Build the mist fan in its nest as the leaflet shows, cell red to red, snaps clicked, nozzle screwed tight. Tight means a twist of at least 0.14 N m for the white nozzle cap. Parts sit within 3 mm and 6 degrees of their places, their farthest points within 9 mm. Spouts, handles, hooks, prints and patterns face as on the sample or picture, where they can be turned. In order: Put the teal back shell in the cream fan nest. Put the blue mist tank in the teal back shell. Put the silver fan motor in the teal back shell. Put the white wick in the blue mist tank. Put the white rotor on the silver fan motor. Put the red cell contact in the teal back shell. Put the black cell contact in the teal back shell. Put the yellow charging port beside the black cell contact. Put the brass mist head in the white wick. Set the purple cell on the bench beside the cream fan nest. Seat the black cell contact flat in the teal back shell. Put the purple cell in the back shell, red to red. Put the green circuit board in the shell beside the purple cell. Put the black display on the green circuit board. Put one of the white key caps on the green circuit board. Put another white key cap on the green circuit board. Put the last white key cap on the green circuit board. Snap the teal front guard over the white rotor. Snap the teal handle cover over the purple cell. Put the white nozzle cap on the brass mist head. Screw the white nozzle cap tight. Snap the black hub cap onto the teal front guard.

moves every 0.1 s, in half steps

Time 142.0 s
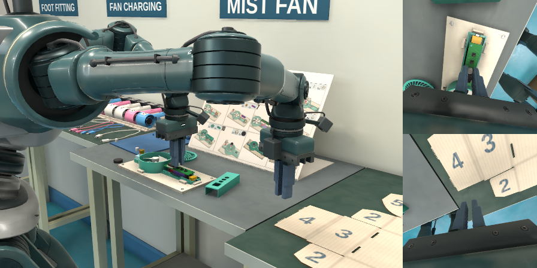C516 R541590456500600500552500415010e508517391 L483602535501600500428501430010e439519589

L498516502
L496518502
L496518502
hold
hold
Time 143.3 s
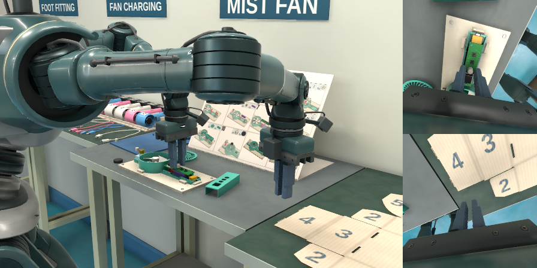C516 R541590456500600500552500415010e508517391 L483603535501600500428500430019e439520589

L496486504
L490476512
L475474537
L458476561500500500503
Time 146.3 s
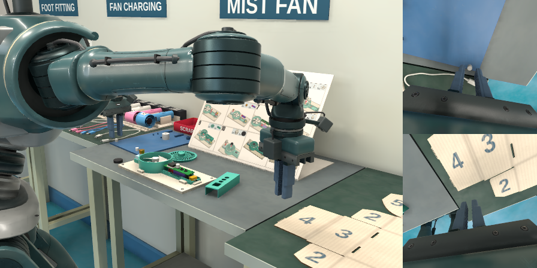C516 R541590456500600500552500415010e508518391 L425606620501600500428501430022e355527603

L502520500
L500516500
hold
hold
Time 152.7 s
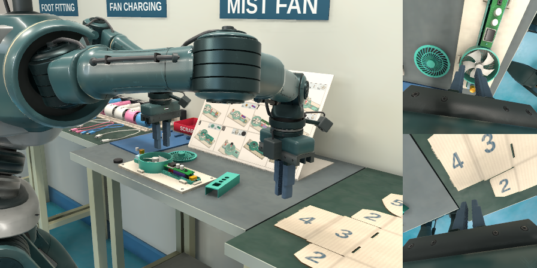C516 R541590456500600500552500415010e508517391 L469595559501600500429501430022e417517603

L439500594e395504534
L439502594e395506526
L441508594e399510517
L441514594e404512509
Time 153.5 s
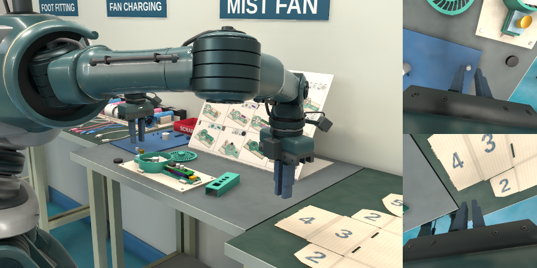C516 R541590456500600500552500415010e508517391 L447604593500600500429500430022e378522609

L494522510
hold
L500500500
hold
L500500500
L500510500
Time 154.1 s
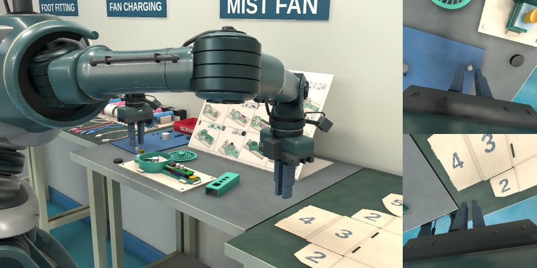C516 R541590456500600500552500415010e508517391 L447605594500600500429500430022e378523609

L500518498
L500518500
L500514500
L500508500
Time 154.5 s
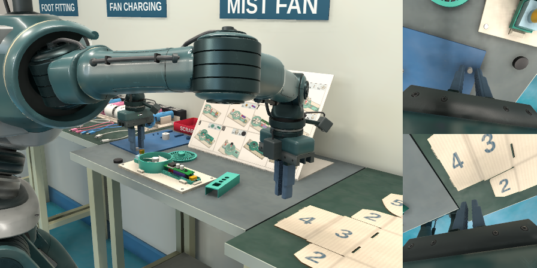C516 R541590456500600500552500415010e508517391 L447609594500600500429500430022e379524609

hold
hold
L500500500500500500485
hold
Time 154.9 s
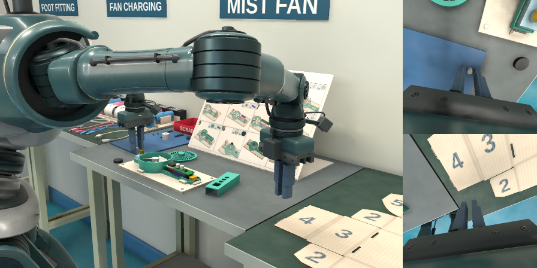C516 R541590456500600500552500415010e508517391 L447609594500600500429500430014e379524610

hold
hold
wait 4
L502482500
L504462494
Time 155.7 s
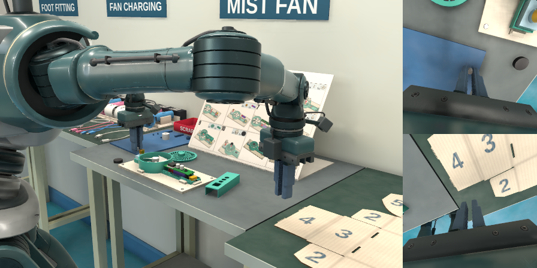C516 R541590456500600500552500415010e508517391 L447608594500600500429500430010e379524609

L515440477
L527428457e520472501
L542436437e552466500
L553452420
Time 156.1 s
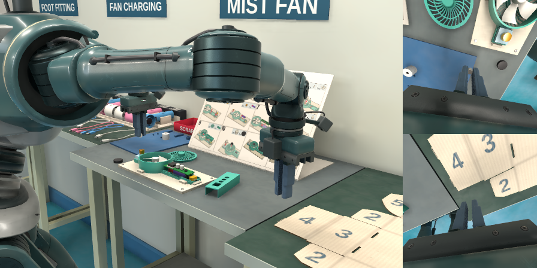C516 R541590456500600500552500415010e508517391 L452594586501600500429501430010e384519610

L557470412
L559480410
L559490408
L561496408
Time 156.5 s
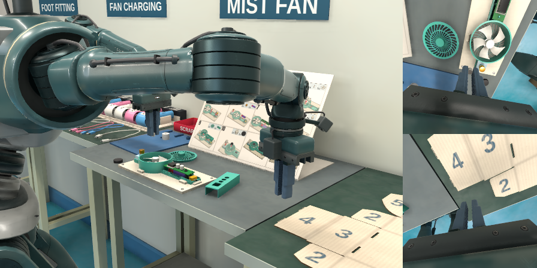C516 R541590456500600499552500415010e508518391 L465589566500600501429501430010e405515607

L561500408e605490462
L561504408
L561508408
L557514410
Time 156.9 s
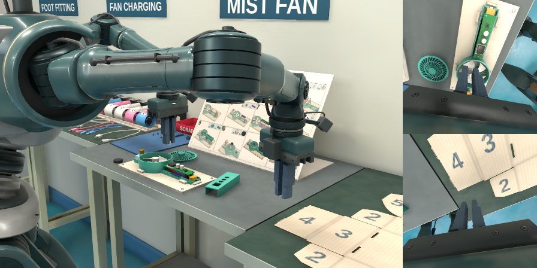C516 R541590456500600500552500415010e508517391 L478590546500600501429500430010e427514597

L555524414
L549534422
L534538449
L517534475
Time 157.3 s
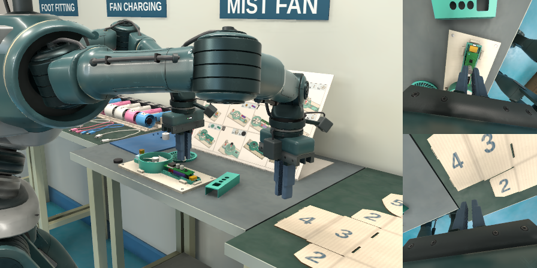C516 R541590456500600500552500415010e508517391 L488597530500600501429500430010e443519585

L506522492e512506488
hold
hold
hold
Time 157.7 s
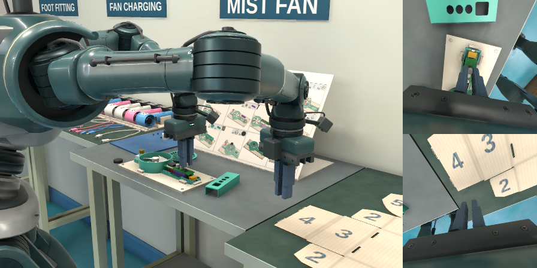C516 R541590456500600500552500415010e508517391 L489600529500600500429500430010e444520584

hold
hold
L500502500
L502504500
L502508502
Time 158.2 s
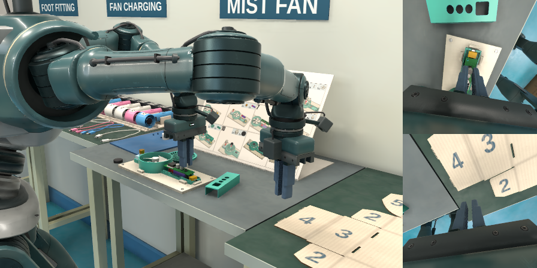C516 R541590456500600500552500415010e508517391 L489600529500600500429500430010e444520584

L500510500
L500510500
L500508500
L498512502
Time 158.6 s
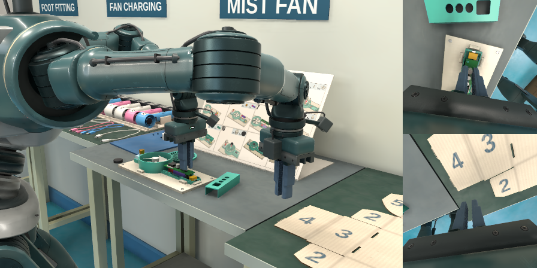C516 R541590456500600500552500415010e508517391 L489602529500600500429500430010e444522584

L496518502
hold
hold
hold
hold
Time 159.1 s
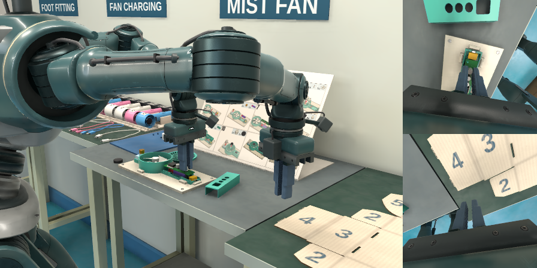C516 R541590456500600500552500415010e508517391 L489602529501600500429501430010e444522584

L498508502
L500502500500498502509
L500500500
hold
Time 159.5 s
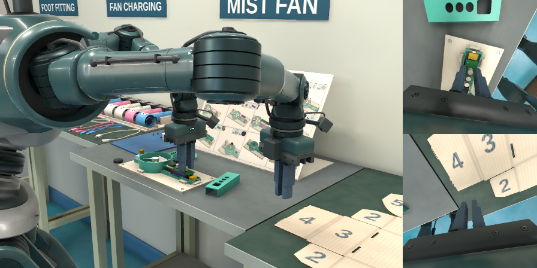C516 R541590456500600499552500415010e508517391 L489603529500600500429500429019e444522584

hold
hold
hold
L500496502500500500515
L500484504
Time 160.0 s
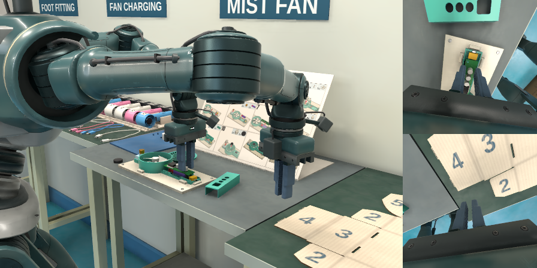C516 R541590456500600500552500415010e508517391 L489602529500600500429500429019e444522584

L498474512
L495470540
L492474568
L489484586
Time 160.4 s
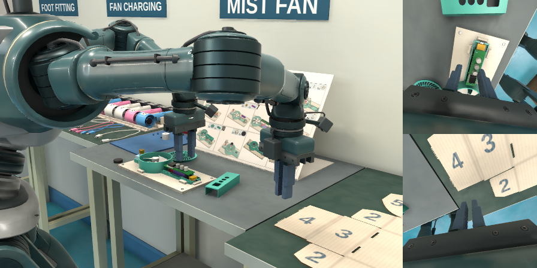C516 R541590456500600500552500415010e508517391 L489597535500600500429501429034e439519589

L489490596
L489496598
L489502598
L489508598e447500532
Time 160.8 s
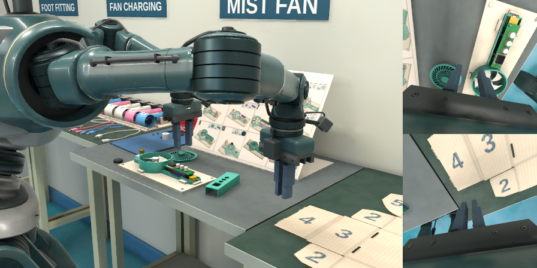C516 R541590456500600500552500415010e508517391 L486595558500600500429500429034e426518599

L489514594e453500526
L491526584
L492538572
L496540546
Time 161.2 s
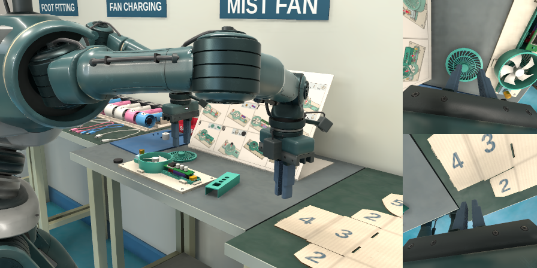C516 R541590456500600500552500415010e508517391 L484600577500600500429500429034e418521603

L497534522
L500520506
hold
hold
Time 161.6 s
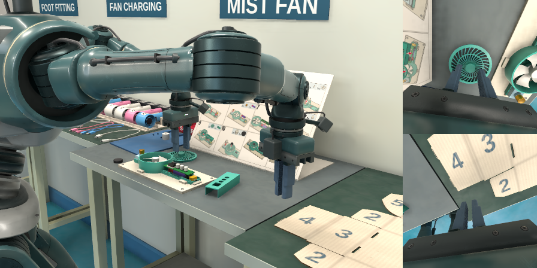C516 R541590456500600500552500415010e508517391 L484605580500600500429500429034e418523603

hold
hold
L500508498
L500516498
L498518500
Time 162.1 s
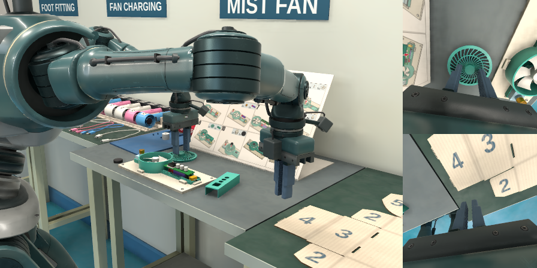C516 R541590456500600500552500415010e508517391 L483607580500600500429500429034e418524603

L500512500
L500506500
hold
L500500500500500500466
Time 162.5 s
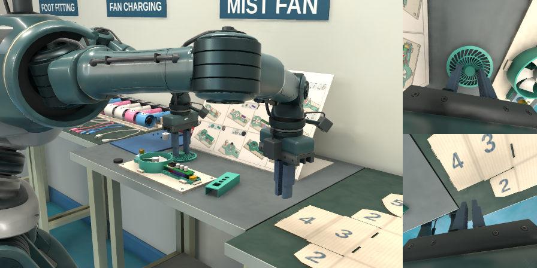C516 R541590456500600500552500415010e508517391 L483608580500600500429500429034e418525603

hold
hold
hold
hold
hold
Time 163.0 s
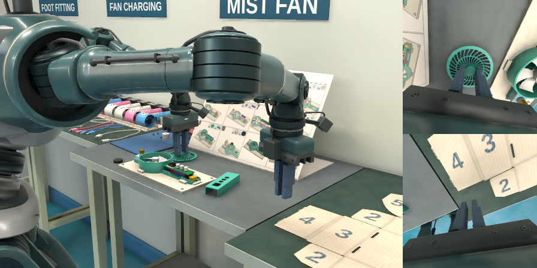C516 R541590456500600500552500415010e508517391 L483608580500600500429500429021e418525603

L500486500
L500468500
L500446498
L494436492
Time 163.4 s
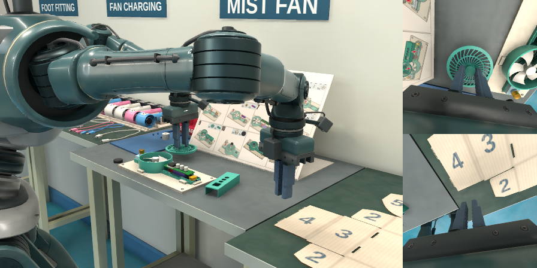C516 R541590456500600500552500415010e508517391 L483602579500600500429501429022e417522604

L479444469
L464462441
L453482426e490480502
L449494422e500484498
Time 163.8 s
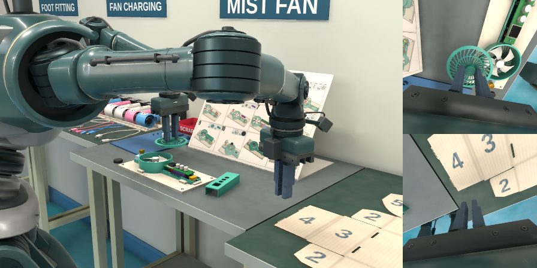C516 R541590456500600500552500415010e508517391 L476593568501600501429501429021e414517604

L449504422
L454512428
L466518449
L481520473
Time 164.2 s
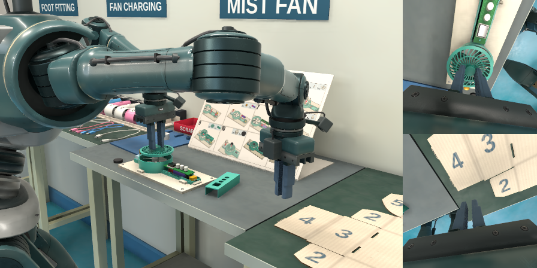C516 R541590456500600500552500415010e508517391 L467595554500600501429501429021e416517604

L492514488
hold
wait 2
L502502500
L502504500
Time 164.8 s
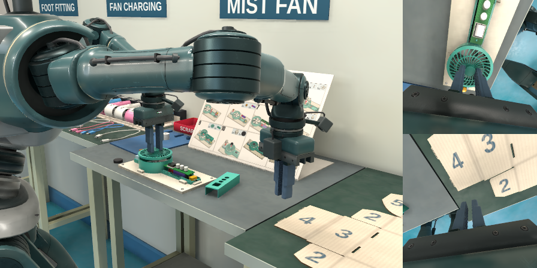C516 R541590456500600500552500415010e508517391 L466597552500600500429500429021e417518603

L500506500
L500508500
L500510500
L500508500
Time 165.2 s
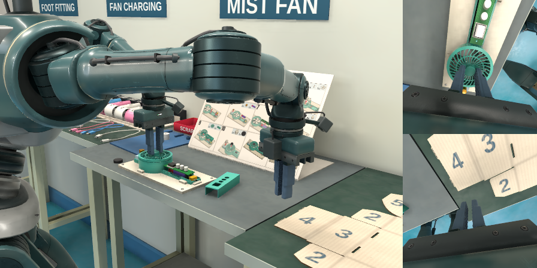C516 R541590456500600500552500415010e508517391 L466599552500600500429500429021e417519603

L500506500
L500506500
hold
hold
L498510500
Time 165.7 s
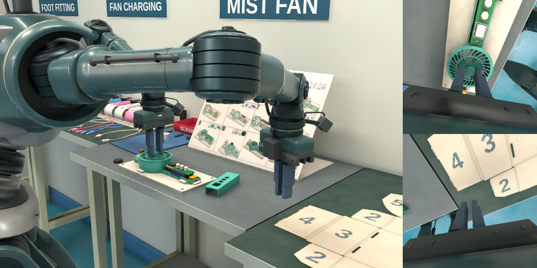C516 R541590456500600500552500415010e508517391 L466599552500600501429501429021e417519603

L496516502
L496522502
L494528502
L492532502
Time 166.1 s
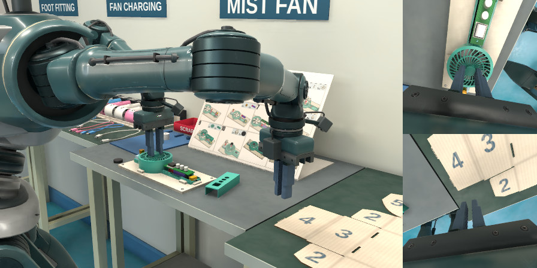C516 R541590456500600500552500415010e508517391 L466600552501600500429501429021e417519603

L492538502
hold
hold
L494520502
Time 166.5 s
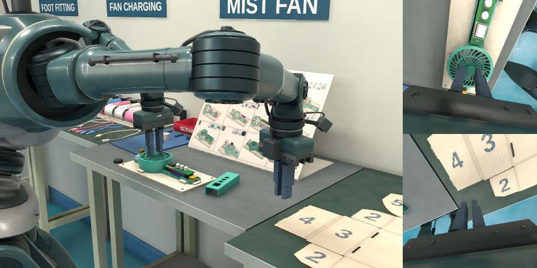C516 R541590456500600500552500415010e508517391 L466600552502600501429502429021e417519604

L498504500500500504510
L498500500
hold
hold
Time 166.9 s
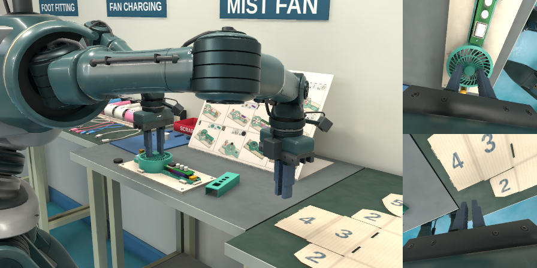C516 R541590456500600500552500415010e508517391 L466600552500600501429501429031e417519603

L502498500
hold
L502496500500500500518
L504488496500494500500
